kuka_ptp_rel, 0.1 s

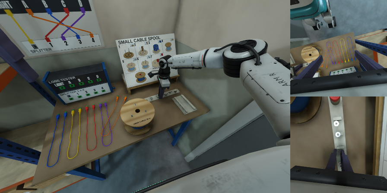R joints 96 27 -125 60 -67 66 -56, 590 -264 16, 0 0 -100, 99 -15 0, 16. L joints 153 41 -120 95 -45 102 -133, 379 231 404, 0 0 -100, 0 100 0, 128. Torso joints 367. Base. Camera 147 -22 518, 67 -19 -72, -28 -96 0

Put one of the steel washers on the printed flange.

R: PTP_REL {A1 0.79, A2 0.27, A3 0.09, A4 0.63, A5 0.02, A6 0.54, A7 0.26}
R: GRIP(13.4)
L: PTP_REL {A1 0.03, A2 0.05, A3 0.00, A4 0.07, A5 -0.01, A6 -0.01, A7 0.02}
